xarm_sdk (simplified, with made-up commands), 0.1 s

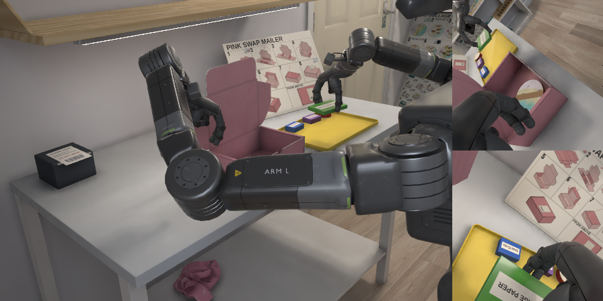R 552 -315 118, 1 -1 -100, 97 -24 1, 65, tips 15 7 124, 23 86 126, 6 87 125, -10 43 56, -22 42 51. L 563 194 156, 14 3 -99, 15 99 5, 50, tips 15 -14 124, 24 -80 125, 7 -79 125, -10 -40 67, -22 -39 60. Base. Camera -177 835 549, 66 -64 -39, -71 -70 -5
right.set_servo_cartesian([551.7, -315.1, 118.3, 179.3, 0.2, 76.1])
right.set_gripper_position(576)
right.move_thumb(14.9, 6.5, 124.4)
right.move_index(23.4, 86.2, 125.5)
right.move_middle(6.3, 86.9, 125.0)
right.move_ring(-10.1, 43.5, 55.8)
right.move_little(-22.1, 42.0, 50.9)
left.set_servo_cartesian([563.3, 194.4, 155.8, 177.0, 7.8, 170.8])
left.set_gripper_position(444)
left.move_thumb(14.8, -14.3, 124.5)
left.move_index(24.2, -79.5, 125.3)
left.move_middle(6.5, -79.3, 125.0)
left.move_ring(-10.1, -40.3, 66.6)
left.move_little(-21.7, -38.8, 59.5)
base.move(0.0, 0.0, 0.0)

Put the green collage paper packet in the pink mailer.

right.set_servo_cartesian([551.2, -259.5, 126.9, 179.3, 0.2, 91.6])
right.set_gripper_position(444)
right.move_thumb(15.9, 25.1, 123.4)
right.move_index(22.6, 76.6, 125.4)
right.move_middle(6.2, 78.3, 123.9)
right.move_ring(-10.2, 43.7, 55.6)
right.move_little(-21.4, 41.2, 50.8)
left.set_servo_cartesian([563.2, 194.4, 156.3, 177.1, 7.8, 170.8])
left.set_gripper_position(441)
left.move_thumb(14.9, -14.7, 124.5)
left.move_index(24.2, -79.6, 125.3)
left.move_ring(-9.9, -40.4, 67.0)
left.move_little(-21.5, -38.8, 59.5)
base.move(0.1, 0.0, 0.0)
